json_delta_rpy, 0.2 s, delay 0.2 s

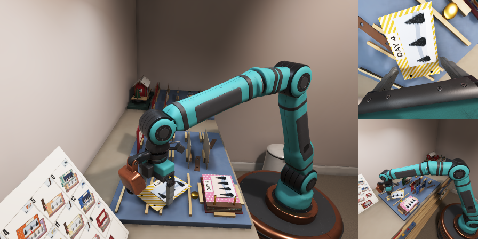R 395 -740 46, 0 0 -100, 74 67 0, 110. Base. Camera 969 -741 532, -92 10 -38, 9 99 5

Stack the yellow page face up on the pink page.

{"arm": {"position": {"x": 0.5, "y": 0.3, "z": -1.0}}}
